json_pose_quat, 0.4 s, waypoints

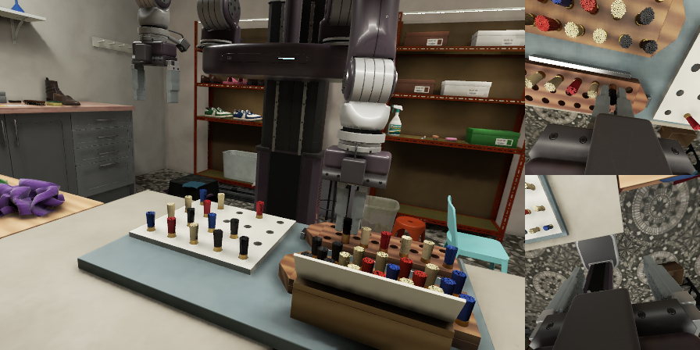R 318 -201 248, 0 0 -100, 0 -100 0, 94. L 426 305 73, 1 0 -100, 1 -100 0, 13. Base. Camera 915 362 270, -88 -39 -25, -42 91 6
{"right": {"position": [0.318, -0.201, 0.248], "rotation": [0.000, 1.000, 0.000, -0.001], "gripper": 0.094}, "left": {"position": [0.426, 0.305, 0.073], "rotation": [0.001, 1.000, 0.006, 0.003], "gripper": 0.013}, "base": [0.000, 0.000, 0.000]}

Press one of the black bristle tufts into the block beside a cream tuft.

{"right": {"position": [0.317, -0.201, 0.248]}, "left": {"position": [0.426, 0.305, 0.063], "rotation": [0.000, 1.000, 0.005, 0.003], "gripper": 0.000}}
